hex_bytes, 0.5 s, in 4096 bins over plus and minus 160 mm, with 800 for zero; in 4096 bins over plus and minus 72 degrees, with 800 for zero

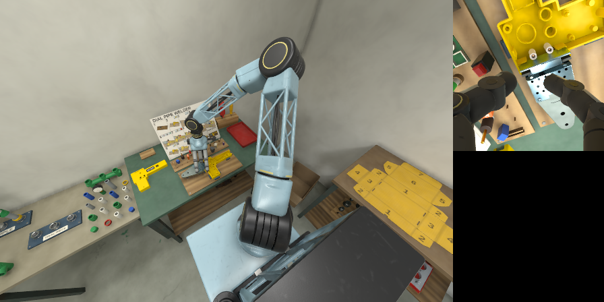R -161 784 599, 1 100 -7, 15 -7 -99, 31, tips 0 -26 176, 30 114 166, 0 28 179, -30 115 165. Base. Camera 874, 0 77 63, 100 0 0

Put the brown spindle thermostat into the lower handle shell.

37F59B7BE7E07FE800C098007F08008008477C78008008008008397D1800800800
